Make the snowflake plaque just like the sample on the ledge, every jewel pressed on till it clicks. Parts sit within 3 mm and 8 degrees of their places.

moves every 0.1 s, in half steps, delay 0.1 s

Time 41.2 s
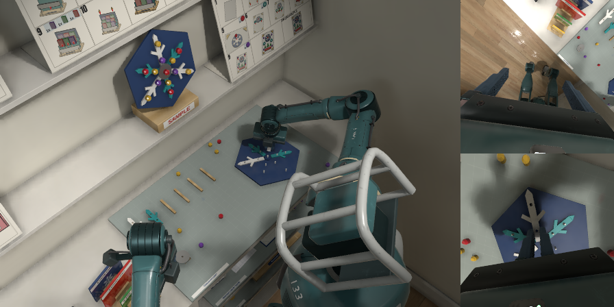C550 R530830531506597525597500476012e589742493 L457745360500600500526500596110e463718291

R500510500
R500510500
R500510500
R500510500
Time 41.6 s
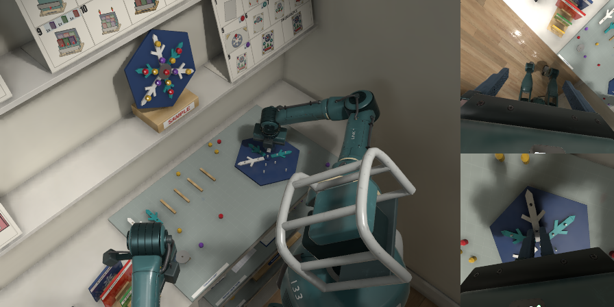C550 R530832531506597525597500476012e588742493 L457745360500600500526500596110e463718291

R498510501
R498510501
R500510500
R500512500
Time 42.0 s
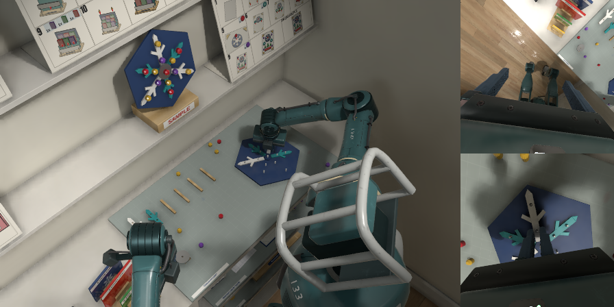C550 R530834531506597525597500475012e587743494 L457745360500600500526500596110e463718291

R500508500
R500504500
hold
hold
R500500500500500500514
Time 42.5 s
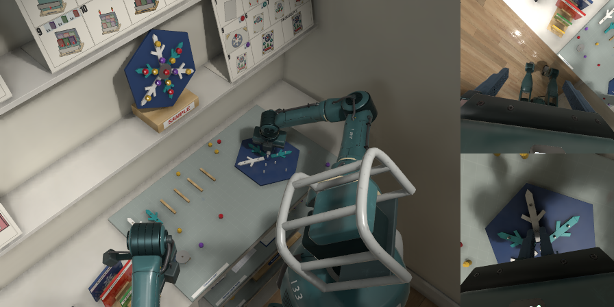C550 R530835531506597525597500476012e587744494 L457745360500600500526500596110e463718291

R500500500500500500506
hold
hold
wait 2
R500486500
